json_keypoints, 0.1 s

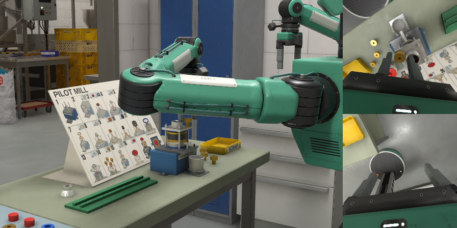R 417 -284 304, 0 0 -100, 0 -100 0, 110. L 460 234 170, 0 0 -100, 49 87 0, 36. Camera -549 1366 440, 68 -71 -17, -72 -69 0
{"right": {"points": [417.3, -284.2, 423.8, 417.1, -219.2, 303.9, 417.2, -349.2, 303.8]}, "left": {"points": [460.6, 234.1, 290.2, 473.9, 258.3, 170.2, 446.6, 209.9, 170.3]}}

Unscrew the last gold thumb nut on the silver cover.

{"right": {"points": [417.5, -283.8, 423.8, 417.5, -218.9, 303.8, 417.5, -348.9, 303.8]}, "left": {"points": [461.2, 234.0, 290.4, 472.0, 259.5, 170.3, 449.8, 208.6, 170.4]}}
